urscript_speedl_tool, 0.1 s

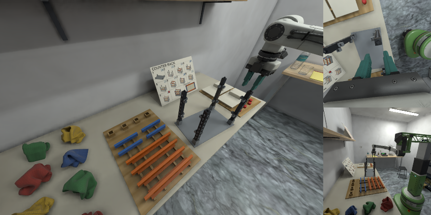R 426 286 466, 0 100 0, 48 0 -88, 34. Base. Head -37 43. Camera 593, 0 68 73, 100 0 0

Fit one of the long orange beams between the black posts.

speedl(in_tool([-0.212, -0.065, 0.011, -0.01, 0.00, -0.11]), a=5)
rq_move(164)
set_base([0.000, 0.000, 0.00])
set_head([0.00, 0.00])
